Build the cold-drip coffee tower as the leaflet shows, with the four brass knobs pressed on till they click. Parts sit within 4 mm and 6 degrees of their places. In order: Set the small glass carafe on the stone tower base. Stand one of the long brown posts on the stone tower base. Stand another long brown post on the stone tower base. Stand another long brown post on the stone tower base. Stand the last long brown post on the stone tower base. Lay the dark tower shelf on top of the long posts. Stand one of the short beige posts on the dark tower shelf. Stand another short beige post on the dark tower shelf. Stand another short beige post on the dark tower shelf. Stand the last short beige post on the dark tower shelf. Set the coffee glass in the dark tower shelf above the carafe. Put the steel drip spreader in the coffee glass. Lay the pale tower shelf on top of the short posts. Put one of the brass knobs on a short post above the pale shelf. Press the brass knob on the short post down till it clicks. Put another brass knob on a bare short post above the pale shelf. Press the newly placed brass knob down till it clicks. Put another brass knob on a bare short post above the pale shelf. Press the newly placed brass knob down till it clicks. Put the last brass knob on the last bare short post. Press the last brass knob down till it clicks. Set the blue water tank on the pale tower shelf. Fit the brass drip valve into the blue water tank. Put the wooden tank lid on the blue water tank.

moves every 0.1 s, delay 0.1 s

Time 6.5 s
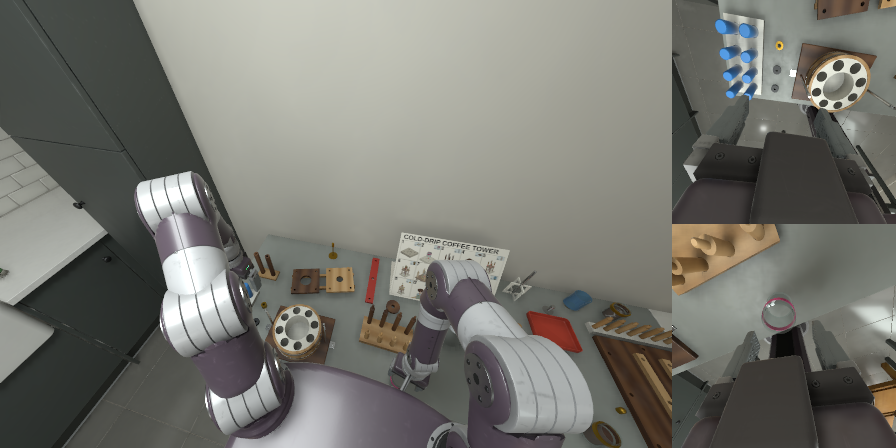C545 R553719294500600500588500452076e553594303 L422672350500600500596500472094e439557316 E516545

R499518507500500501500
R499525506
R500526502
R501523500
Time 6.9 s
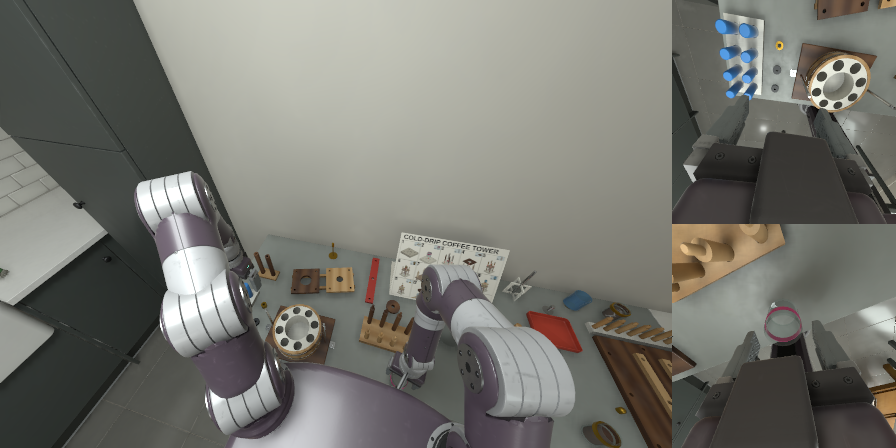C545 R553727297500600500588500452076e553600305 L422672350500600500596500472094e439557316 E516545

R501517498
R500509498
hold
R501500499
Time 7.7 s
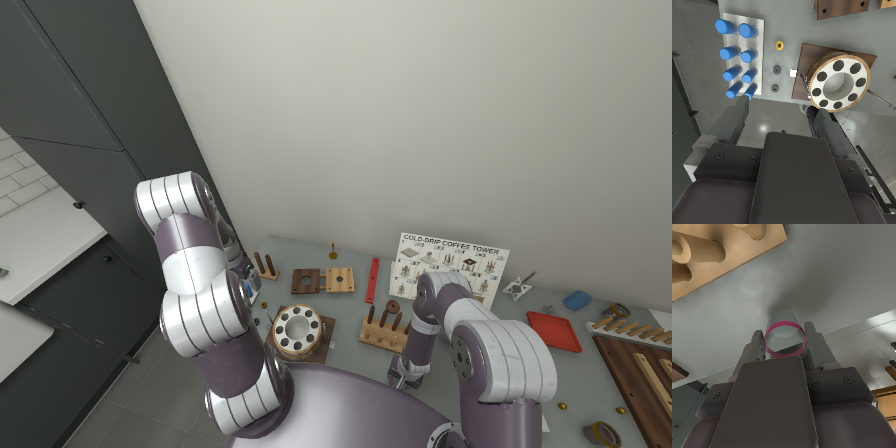C545 R553733297499600500588501452056e553608307 L422672350500600500596500472094e440557316 E516545

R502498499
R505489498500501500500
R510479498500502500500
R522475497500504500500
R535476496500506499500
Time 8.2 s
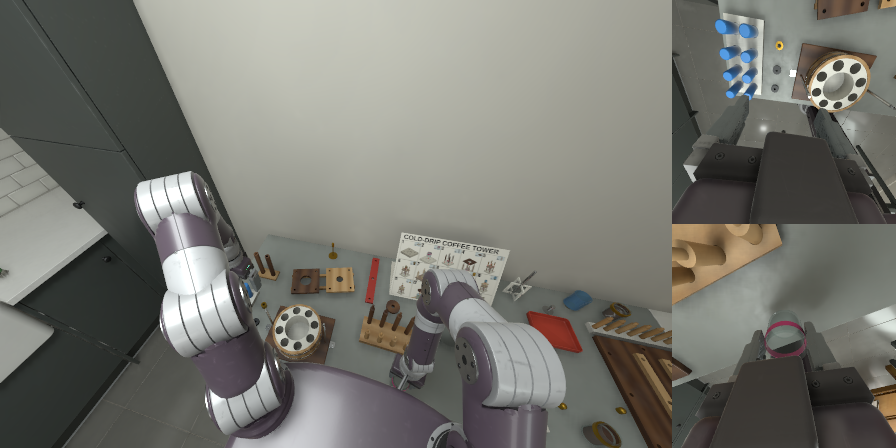C545 R554729296499600500587501451055e556604306 L422672350500600500596500472094e439557315 E516545

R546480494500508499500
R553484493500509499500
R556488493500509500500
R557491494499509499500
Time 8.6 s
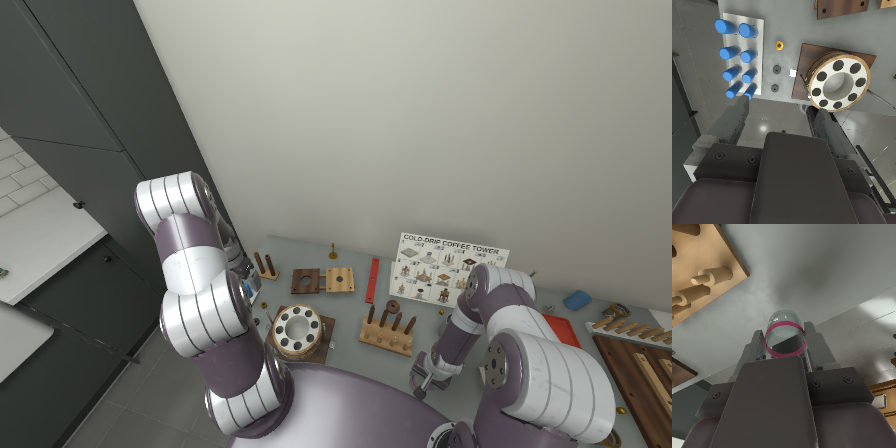C545 R572721294499600500582501442055e575595300 L422672350500600500596500472094e439557316 E516545

R557494493499509499500
R557496494500509499500
R557497494500509499500
R558498494500509499500e534501479
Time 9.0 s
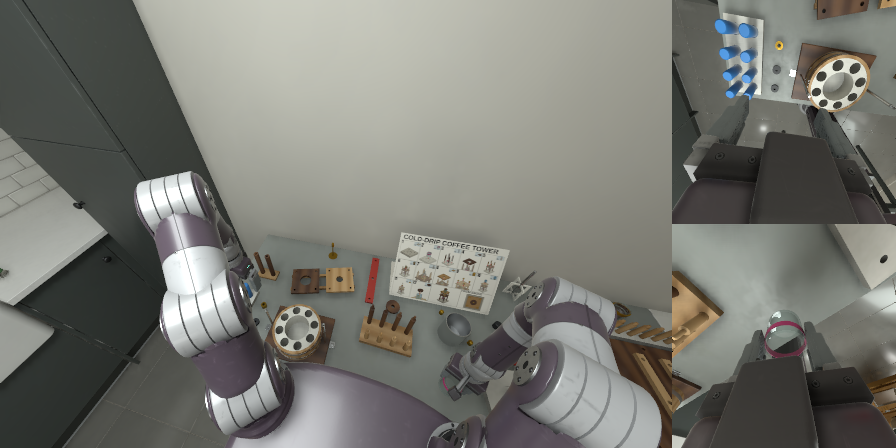C545 R595718292499600500574501433055e595592290 L422672350500600500596500472094e439557316 E516545

R558499494500509499500e532503480
R558500494500509500500e529507480
R559501494500509500500e524510478 Le501501500
R558502493500509499500
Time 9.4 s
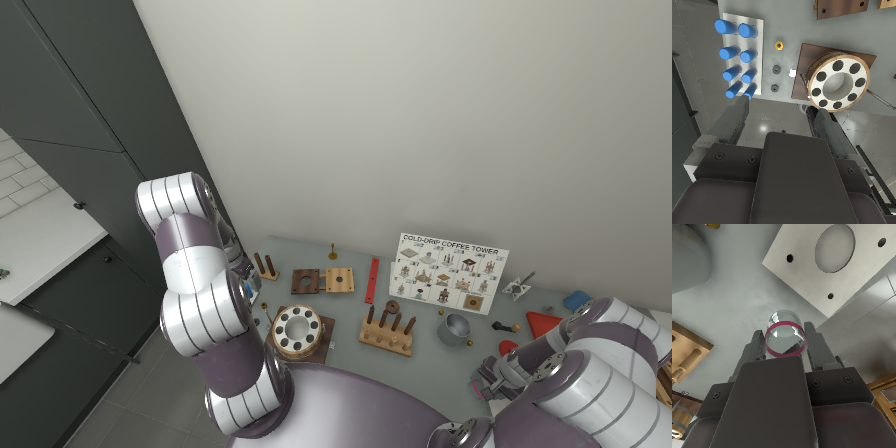C545 R619718289499600500565500424055e608594281 L422673350500600500596500472094e439558316 E516545

R554503493500508499500
R547504494500507499500
R534506496500506499500
R520508497500504499500
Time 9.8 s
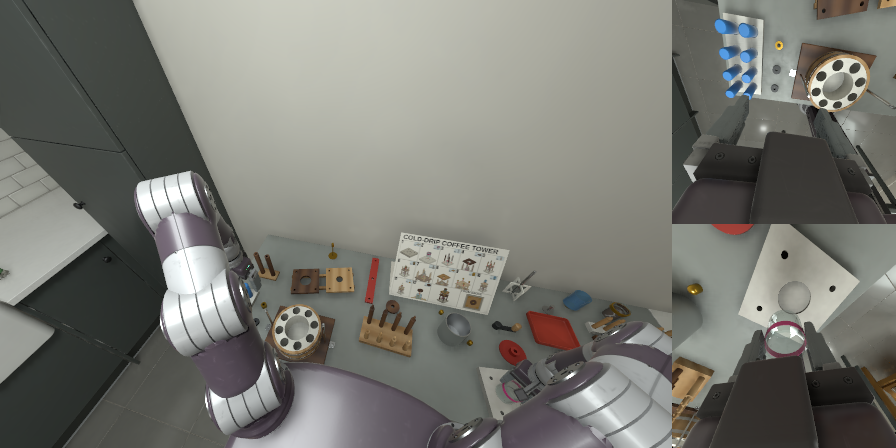C545 R641719287499600500555501417055e616599275 L422672350500600500596500472094e439557316 E516545

R508506499
hold
hold
hold
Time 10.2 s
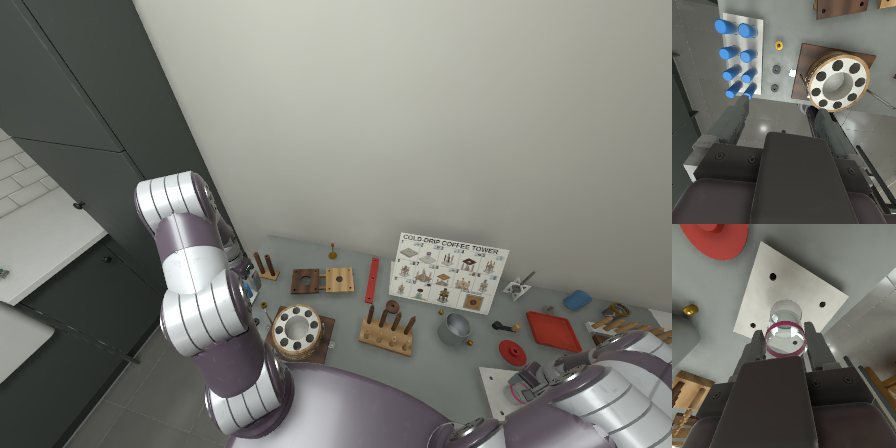C545 R646722287500600500552500415055e618603273 L422672350500600500596500472094e439557316 E516545

R500499499
hold
R502502499
R505507499
